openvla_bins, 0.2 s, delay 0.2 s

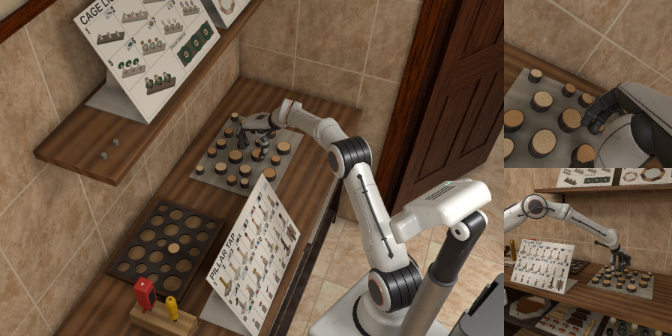R 4 -73 2009, -4 67 75, -75 -51 42, 61, tips 21 25 176, 34 107 178, 9 108 178, -14 57 94, -30 55 85. Base. Camera 1523, 1 -67 -74

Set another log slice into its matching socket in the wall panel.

131 129 135 127 131 130 114 128 128 128 128 128 128 128 128 128 128 128 128 128 128 128 128 128 128
